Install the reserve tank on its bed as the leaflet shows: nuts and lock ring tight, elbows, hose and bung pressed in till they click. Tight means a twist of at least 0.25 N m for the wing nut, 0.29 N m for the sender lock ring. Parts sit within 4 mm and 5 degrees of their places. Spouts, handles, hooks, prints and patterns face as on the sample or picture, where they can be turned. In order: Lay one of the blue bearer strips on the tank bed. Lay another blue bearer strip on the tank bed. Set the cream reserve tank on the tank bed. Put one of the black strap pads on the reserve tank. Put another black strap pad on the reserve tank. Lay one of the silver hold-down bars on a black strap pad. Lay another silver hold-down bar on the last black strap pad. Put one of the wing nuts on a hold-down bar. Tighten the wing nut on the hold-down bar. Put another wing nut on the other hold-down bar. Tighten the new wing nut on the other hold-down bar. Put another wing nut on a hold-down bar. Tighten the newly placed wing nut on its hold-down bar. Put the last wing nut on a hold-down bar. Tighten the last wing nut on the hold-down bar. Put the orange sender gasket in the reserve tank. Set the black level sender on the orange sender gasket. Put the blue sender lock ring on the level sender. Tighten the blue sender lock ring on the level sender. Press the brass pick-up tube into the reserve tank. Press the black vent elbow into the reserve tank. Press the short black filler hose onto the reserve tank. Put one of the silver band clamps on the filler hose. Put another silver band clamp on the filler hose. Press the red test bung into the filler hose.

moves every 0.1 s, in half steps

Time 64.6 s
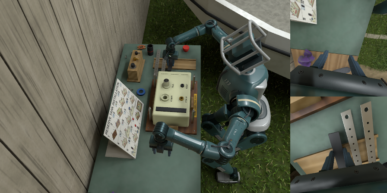C551 R521885638499600500403499525029e593816655 L500827421500600499598499478064e568795403

R495430455500536500500e487476497
R495426455502538499500e486474496
R495426453500538500500e484476490
R495426453500538500500
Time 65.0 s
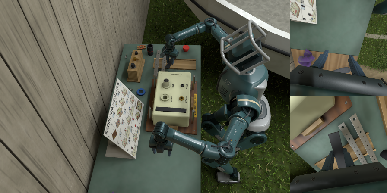C551 R520870628499600501414499550029e591811654 L500827421500600499598499478064e568795403

R495428453499538498500
R495432455499536498500
R495438453500536500500
R495452453500538500500
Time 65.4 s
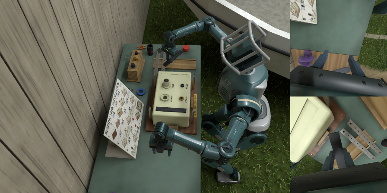C551 R519855618499600501431499572029e586807652 L500827421500600499598499478064e568795403

R494470454500538500500
R494486454500538500500
R495496453500538500500
R496502454500538500500
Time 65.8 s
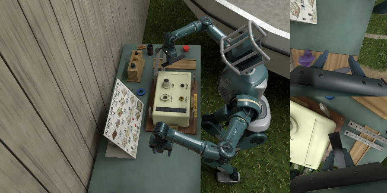C551 R518851608500600501454499589029e580805649 L500827421500600499598499478064e568795403

R495504455500538500500
R494504454498538501500e476490483
R495504453498536501500
R496502454500538500500
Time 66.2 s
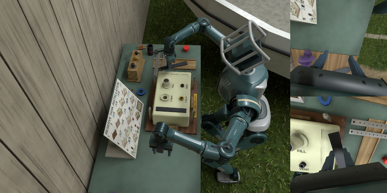C551 R517851598499600500480499598029e575804646 L500827421500600499598499478064e568795403

R496502454499538498500
R496502460499534498500
R495502465500528500500
R497502474500520500500
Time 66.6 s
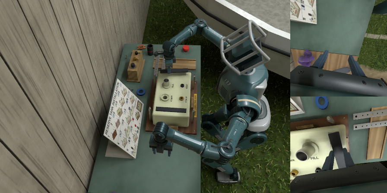C551 R516852590500600500505500600029e570803641 L500827421500600499598499478064e568795403

R499502483500512500500
R499500493500506500500
hold
hold
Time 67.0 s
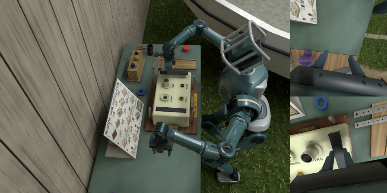C551 R516852587500600500511500599029e569803640 L500827421500600499598499478064e568795403

hold
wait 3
R501504502
R501510502500502500500
R500516500500504500500
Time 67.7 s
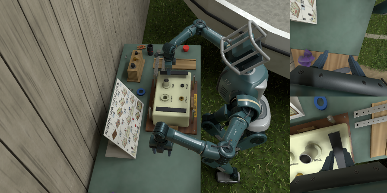C551 R516853588499600500512500599029e569804641 L500827421500600499598499478064e568795403

R502520499502504499500
R502522499
R502520499
R500516500
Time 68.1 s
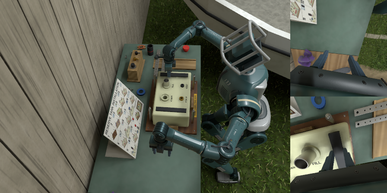C551 R516858587500600501513499599029e569805640 L500827421500600499598499478064e568795403

R501514502
R500510500
R500506500
hold
hold
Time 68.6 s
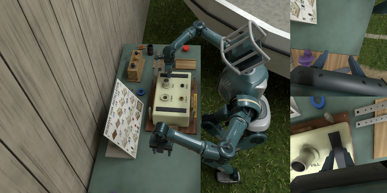C551 R516860587500600501513499599029e569806641 L500827421500600499598499478064e568795403

hold
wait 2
R500502500500500500510
hold
hold
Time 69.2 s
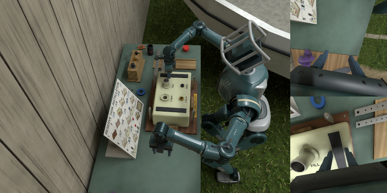C551 R516860588499600501513499599039e569806641 L500827421500600499598499478064e568795403

hold
R500494500
R500484503500498500500
R496474508500494500500
R491470515500486500500
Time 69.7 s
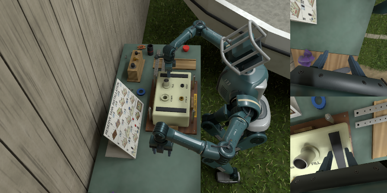C551 R516857588500600501511499599039e569805641 L500827421500600499598499478064e568795403

R489472522500478500505
R487478528500472500500
R485488535500468500500
R482496538500466500500
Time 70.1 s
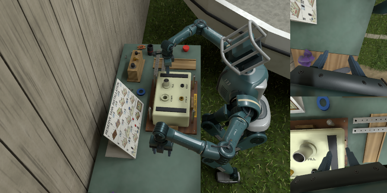C551 R513852594499600501491499600044e571804642 L500827421500600499598499478064e568795403

R480500539500464500500
R482502538500464500500
R482502538500464500500
R483502539500462500500
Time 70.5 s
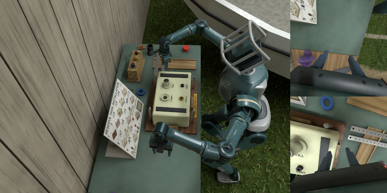C551 R509852602500600500465499594044e572805643 L500827421500600499598499478064e568795403

R483504539500462500500
R482504538500464500500
R482510538501464502500
R482520538501464502500
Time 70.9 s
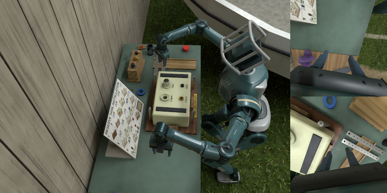C551 R505853611499600500441499581044e572806644 L500827421500600499598499478064e568795403

R482532538500464500500e501508502
R482544538500464500500e497512500
R483552537500462500500e497518500
R483556537500462500500e496522498
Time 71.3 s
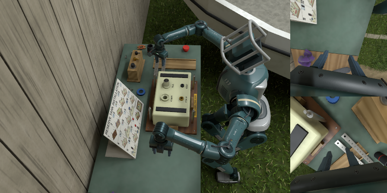C551 R502862619500600500422500562044e572809644 L500827421500600499598499478064e568795403

R482556538501464502500e496520495
R482556538501464502500
R482554538500464500500
R482556538500464500500
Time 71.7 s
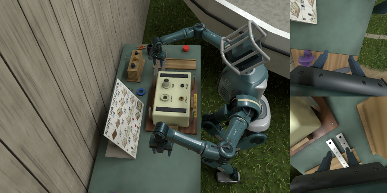C551 R498874627500600500408500539044e571814643 L500827421500600499598499478064e568795403

R483554537500466500500
R487546531500468500500
R489536524501476502500
R493524516501484502500
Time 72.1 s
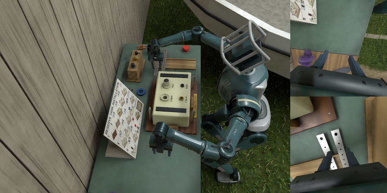C551 R494884634500600500402500517044e569818640 L499827421500600499598499478064e568795403

R496514508500490500500
hold
hold
hold
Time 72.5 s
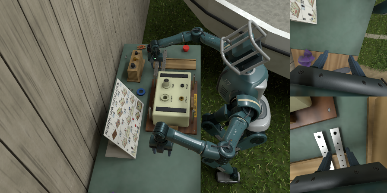C551 R494886635500600500401500513044e568819640 L500827421500600499598499478064e568795403

R498500501
hold
R500500500
hold
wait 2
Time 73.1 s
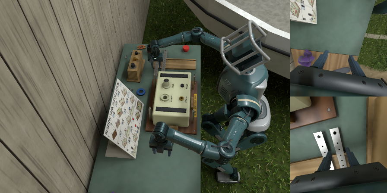C551 R494886635500600500401500513044e568819640 L500827421500600499598499478064e568795403

R500508500
R499518498
R499528498
R499530498
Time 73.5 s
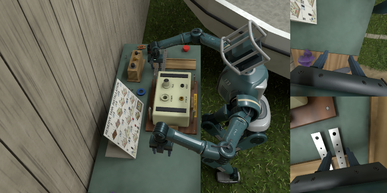C551 R494890635500600500401500513044e567821639 L500827421500600499598499478064e568795403

R499524498
R499514498
hold
hold
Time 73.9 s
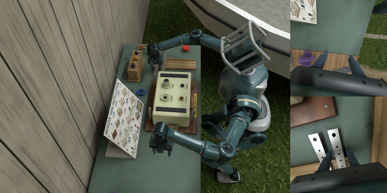C551 R493893634500600500401500513044e567822638 L500827421500600499598499478064e568795403

R500500500500500500460
R500500500500500500460
R500500500500500500460
hold
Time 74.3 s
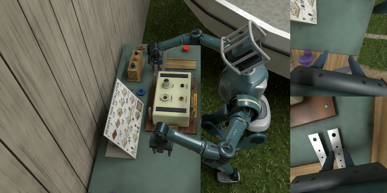C551 R493893634500600500401500513028e567822638 L500827421500600499598499478064e568795403

hold
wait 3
R502488496500504500500
R502476490500508500500
R502456483500516500500
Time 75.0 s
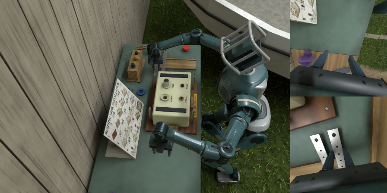C551 R494891634500600500401500516027e568821639 L499827421500600499598499478064e568795403

R504440473503522500500
R506430467503528500500
R508426462502534499500
R509426457500536500500
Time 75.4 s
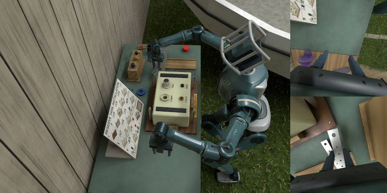C551 R495877627500600500407500536027e569815641 L500827421500600499598499478064e568795403

R508428455500536500500
R509430457500538500500
R509430457502538499500
R509434457502536499500e494466492
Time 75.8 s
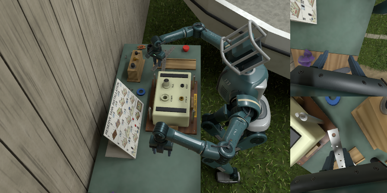C551 R497862617500600500421499561027e569810641 L499827421500600499598499478064e568795403

R508438455500536500500
R509448457500538500500
R509458457502538499500
R509470457502538499500
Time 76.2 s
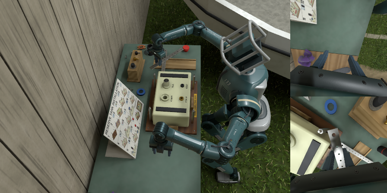C551 R499851608499600501441499581027e567804639 L500827421500600499598499478064e568795403

R510480456500536500500
R510488456500536500500
R509494457500538500500
R509500457500538497500
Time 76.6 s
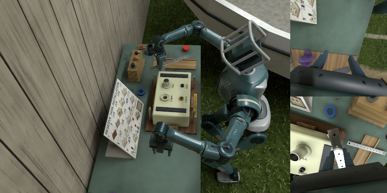C551 R501848599499600501466499594027e565803637 L499827421500600499598499478064e568795403

R509502457500536497500
R509502457502536499500
R510502458500536500500
R510502461499534498500
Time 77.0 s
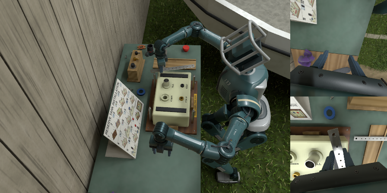C551 R503849590499600501489499599027e563802634 L499827421500600499598499478064e568795403

R508502468499530498500
R504500476502520499500
R503500485502512499500
hold
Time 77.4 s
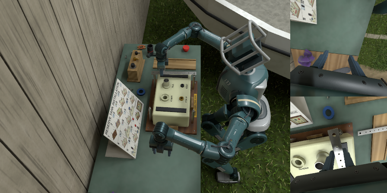C551 R504849584499600501509499600027e561802632 L499827421500600499598499478064e568795403

hold
R502498499499500498500
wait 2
R501498502500500497500
hold
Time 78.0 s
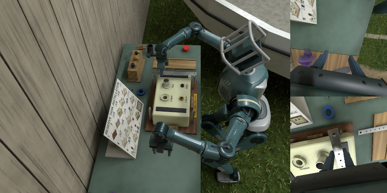C551 R504849584500600501510499599027e561802632 L499827421500600499598499478064e568795403

hold
hold
R501502504499502498500
R502504509
R503510516
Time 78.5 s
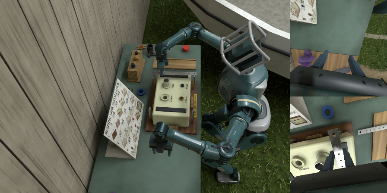C551 R504850585500600500511500599027e561803633 L499827421500600499598499478064e568795403

R504512520
R505516519
R503516513
R502512506
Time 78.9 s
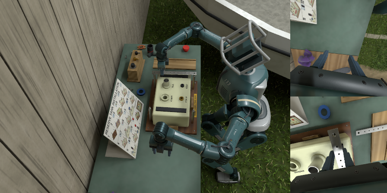C551 R505853588500600500511500599027e563804635 L500827421500600499598499478064e568795403

R501508502
R501508502
R500508500
R499508498500502500500
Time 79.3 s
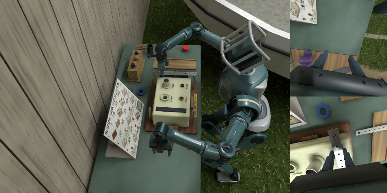C551 R505855589501600500511500599027e563805635 L500827421500600499598499478064e568795403

R500510497501504502500
R500508497
R499508498501504502500
R500506500e500498500
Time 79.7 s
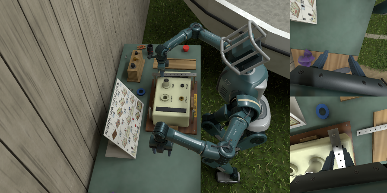C551 R505857588500600501513499599027e563806635 L499827421500600499598499478064e568795403

R500506500e500498500
R500504500499500498500e500500500
R501504502e501502502
R501502502499498498500e500500500
